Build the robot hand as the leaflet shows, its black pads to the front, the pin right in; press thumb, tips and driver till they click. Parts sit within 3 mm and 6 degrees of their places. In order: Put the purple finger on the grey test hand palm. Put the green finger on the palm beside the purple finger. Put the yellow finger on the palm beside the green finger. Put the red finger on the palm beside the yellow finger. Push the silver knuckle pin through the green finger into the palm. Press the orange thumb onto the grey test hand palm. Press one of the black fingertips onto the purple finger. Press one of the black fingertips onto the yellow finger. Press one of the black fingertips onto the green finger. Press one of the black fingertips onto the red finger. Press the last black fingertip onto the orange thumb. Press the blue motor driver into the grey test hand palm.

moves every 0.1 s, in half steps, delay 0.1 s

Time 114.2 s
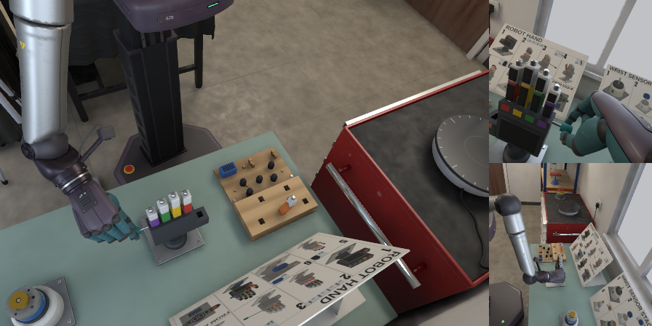C557 R461675316547587485543462418004t516533624i517558626m507545563r490543556l478542551e439562377

R512498510
R514498510
R514498508
R514498508
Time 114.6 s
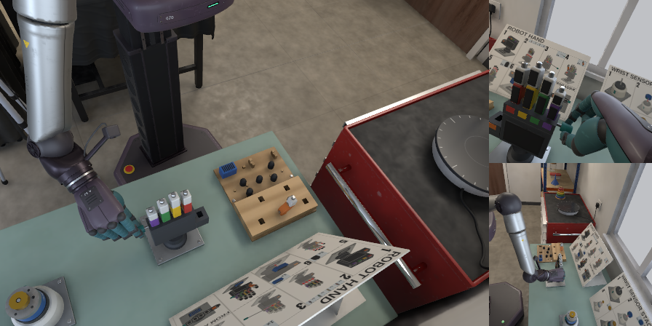C557 R463675317547587485543462418004t516533624i517558626m507545563r490543556l478542551e440561377

R511496507
R507496506
hold
hold
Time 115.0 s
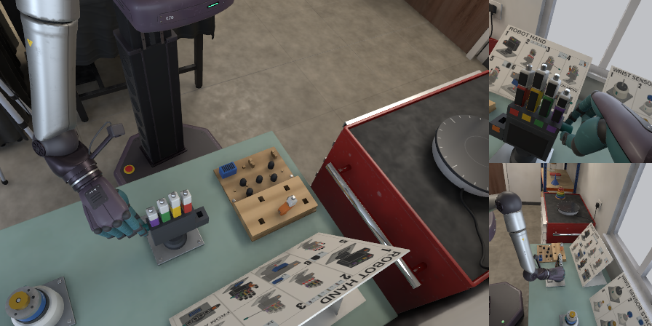C557 R465675318547587485543462418004t516533624i517558626m507545563r490543556l478542551e441561377

Rt501513496i501487495
R499500503t500505499i500495499
Rt500499500i500501500
R497496503t500497500i500503500
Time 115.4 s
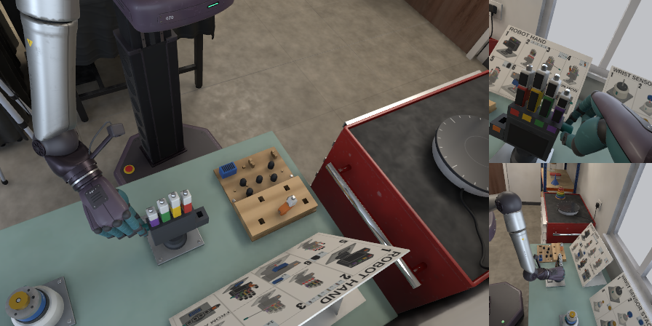C557 R465675318547587485544462418005t516532624i516559626m507545562r490543556l478542551e441561377

R491476503501500502500t500495500i500504500
R481450507500500504500t500499500i500502500m500500502r500499502l500499501
R474418510498502511500t500494500i500507500m500499504r500498504l500499503
R476394515497504520500i500508500
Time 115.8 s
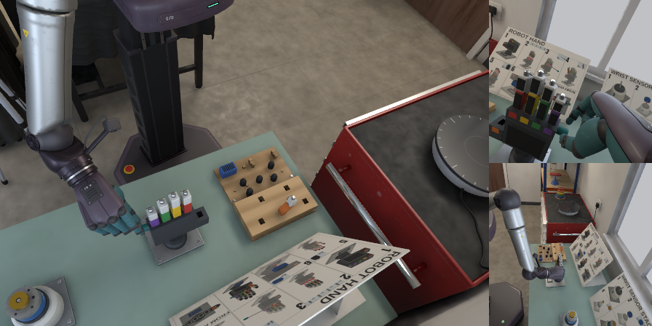C557 R462668319545588485544463418010t516529624i516563626m507545564r490542557l478541552e441554380

R498382522497504527500i499507499m499499507r500498507l501498503
R527386528496506529500m499499507r500499505l501499505
R566408535495506532500m500500506r500500504
R598436541495506534500m500500503r500500502
